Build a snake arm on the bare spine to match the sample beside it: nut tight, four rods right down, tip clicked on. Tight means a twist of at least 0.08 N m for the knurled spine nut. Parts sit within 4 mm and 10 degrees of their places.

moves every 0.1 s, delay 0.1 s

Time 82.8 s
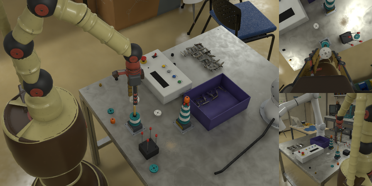C548 R491815524500600500518500402047e413677517

R498508499
R499508499
R499511499
R499513499
R499515500
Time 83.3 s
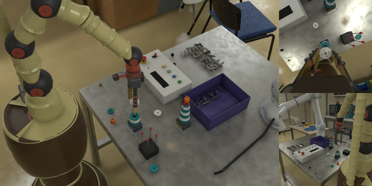C548 R491820524499600500519500402047e416678517

R499517500
R499523499
R499529499
R499533499
R499532499501500500513
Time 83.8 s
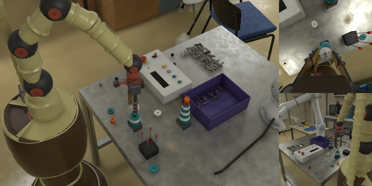C548 R491832524499600500519500402047e424683518

R499523499
R499511499
R499503499
hold
hold
